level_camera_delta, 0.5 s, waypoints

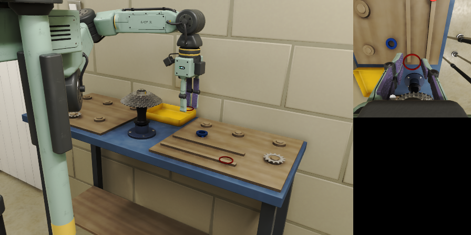R 43 283 890, 1 100 1, -51 1 -86, 40. Base. Camera 424, 1 35 94, 100 -3 0

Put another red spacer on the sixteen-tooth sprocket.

R403457549500500501496
